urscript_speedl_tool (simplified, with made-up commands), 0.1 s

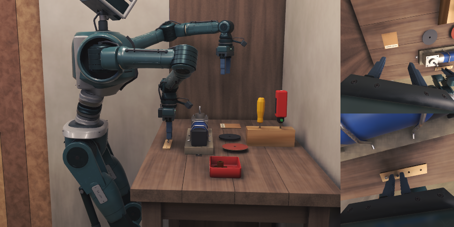R -5 408 1689, 0 100 1, -8 1 -100, 15. L 264 170 2001, 0 100 -1, -45 0 -89, 62. Base. Camera 448, 0 18 98, 100 0 0

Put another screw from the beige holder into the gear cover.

right: speedl(in_tool([0.000, 0.000, 0.000, 0.00, 0.00, 0.00]), a=5)
right: rq_move(220)
left: speedl(in_tool([0.000, 0.000, 0.000, 0.00, 0.00, 0.00]), a=5)
left: rq_move(112)
set_base([0.000, 0.000, 0.00])
